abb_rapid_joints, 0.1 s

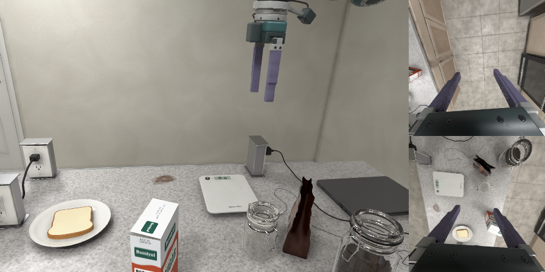R joints 11 66 -12 99 67 -93 13, 285 -390 401, 0 0 -100, 0 100 0, 80. L joints 59 46 -59 74 68 -91 22, 397 295 405, 0 0 -100, 0 100 0, 80. Torso joints 1014. Camera 501 172 516, -16 -92 -36, -99 15 4
T_ROB_R: MoveAbsJ [11.2,66.4,-12.3,98.9,67.0,-93.4,13.0], vmax, fine, tool0;
T_ROB_R: g_MoveTo 80.0;
T_ROB_L: MoveAbsJ [59.1,46.1,-59.1,74.1,67.9,-91.2,22.0], vmax, fine, tool0;
T_ROB_L: g_MoveTo 80.0;
Set_torso [1013.9];

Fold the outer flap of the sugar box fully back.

T_ROB_R: MoveAbsJ [11.3,66.4,-12.0,99.1,67.1,-93.9,13.1], vmax, fine, tool0;
T_ROB_L: MoveAbsJ [59.3,46.2,-58.9,74.5,68.0,-91.7,22.2], vmax, fine, tool0;
Set_torso [990.7];
